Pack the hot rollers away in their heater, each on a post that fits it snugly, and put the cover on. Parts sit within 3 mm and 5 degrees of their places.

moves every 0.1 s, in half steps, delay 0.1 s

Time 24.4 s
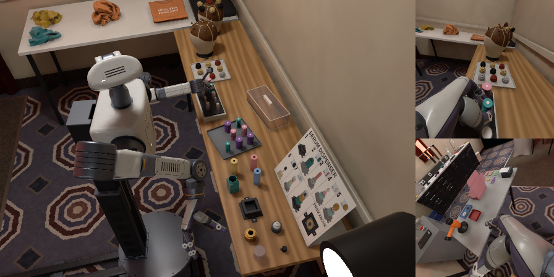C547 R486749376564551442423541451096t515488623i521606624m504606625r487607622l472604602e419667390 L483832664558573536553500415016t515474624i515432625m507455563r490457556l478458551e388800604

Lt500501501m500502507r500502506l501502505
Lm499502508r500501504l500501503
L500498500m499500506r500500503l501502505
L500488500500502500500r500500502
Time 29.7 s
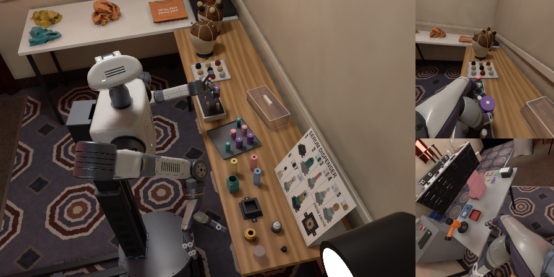C547 R486749376564551442423541451096t515488623i521606624m504606625r487607622l472604602e419667390 L489815640562573529542500409019t515476624i515429625m506455563r490458556l478458551e390802601

L479516564500478500500e506502501
L486516542500482500500
L493514523500486500500
L497508510
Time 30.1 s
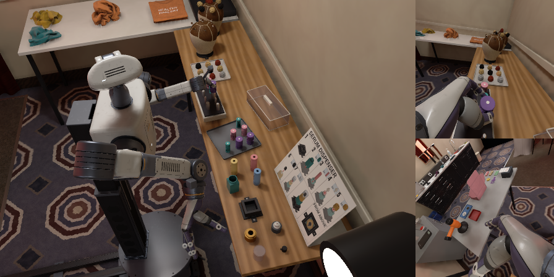C547 R486749376564551442423541451096t515488623i521606624m504606625r487607622l472604602e419667390 L486818650558573536553500415019t515476624i515429625m506455563r490457556l478458551e391803601

hold
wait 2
L502502498
L504508497
L502516498
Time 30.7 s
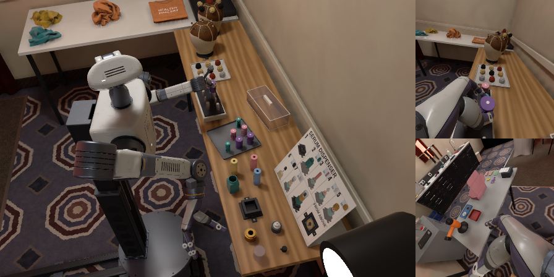C547 R486749376564551442423541451096t515488623i521606624m504606625r487607622l472604602e419667390 L486819651557573537554500416019t515476624i515429625m506455563r490457556l478458551e392803601

L500520500
L498528500
L500538500e495504493
L500544498e495504493
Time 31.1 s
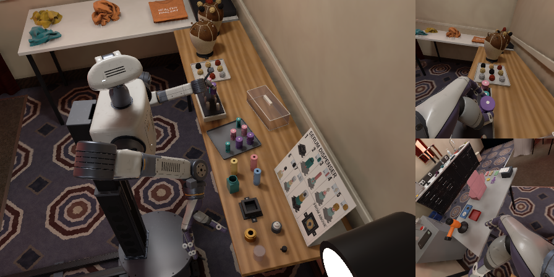C547 R486749376564551442423541451096t515488623i521606624m504606625r487607622l472604602e419667390 L486823651557573537554500416019t515476624i515429625m506455563r490457556l478458551e391804599

L500542500
L500532500
L500522500
L500512500
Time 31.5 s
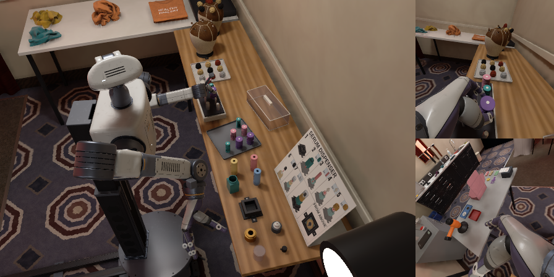C547 R486749376564551442423541451096t515488623i521606624m504606625r487607622l472604602e419667390 L486831651557573537554500416019t515476624i515429625m506455563r490457556l478458551e391805597

hold
hold
hold
Lt500493499i500506499
Lt499500500i500501500
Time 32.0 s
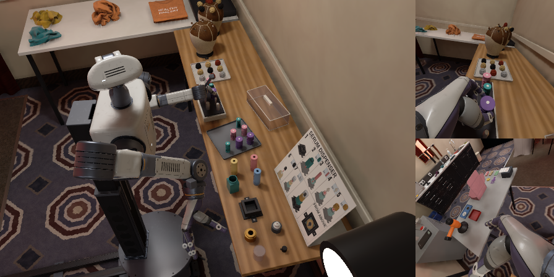C547 R486749376564551442423541451096t515488623i521606624m504606625r487607622l472604602e419667390 L486832651557573537554500416020t515477624i515429625m506455563r490457556l478458551e391805597

Lt500502500i500498500
Lt500504500i500496500
hold
Lt500504500i500498500m500500501
